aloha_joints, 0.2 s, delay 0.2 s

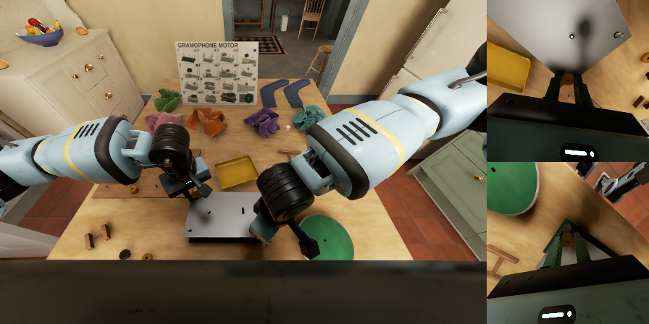R joints 130 18 -118 132 86 -64 -117, 299 -66 92, 0 -1 -100, -75 66 0, 24. L joints 102 40 -89 122 -102 89 116, 399 144 92, 1 0 -100, -55 83 0, 25. Torso joints 431. Base. Head 0 52. Camera 176 0 534, 62 0 -79, 0 -100 0
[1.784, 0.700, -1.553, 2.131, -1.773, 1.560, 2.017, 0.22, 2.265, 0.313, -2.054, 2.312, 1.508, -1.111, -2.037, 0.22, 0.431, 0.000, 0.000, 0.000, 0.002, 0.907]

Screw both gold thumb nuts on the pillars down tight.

[1.833, 0.699, -1.588, 2.134, -1.747, 1.541, 1.130, 0.00, 2.262, 0.325, -2.031, 2.319, 1.510, -1.132, -1.143, 0.00, 0.428, 0.000, 0.000, 0.000, 0.003, 0.906]
